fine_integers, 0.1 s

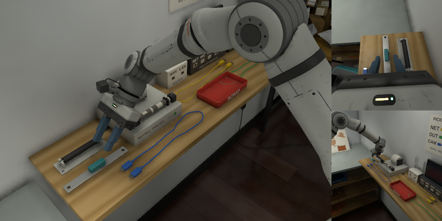R 596 330 965, -17 64 -75, 96 29 3, 38. Camera 26 439 1529, 68 -36 -64, -48 -88 -1
59612,33018,96478,-14848,-20315,-5975,3809

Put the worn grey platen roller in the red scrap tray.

61153,28332,98753,-14764,-20737,-6647,3809
